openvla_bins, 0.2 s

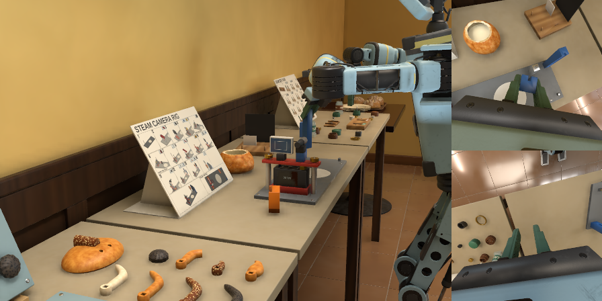R 554 -211 2312, 0 97 22, -38 21 -90, 27. L 304 -133 1949, -32 70 64, 81 -14 57, 25. Base. Camera 1376, -2 -97 -22

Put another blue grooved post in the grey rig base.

128 128 128 128 128 128 63 132 128 131 128 125 127 0 128 128 128
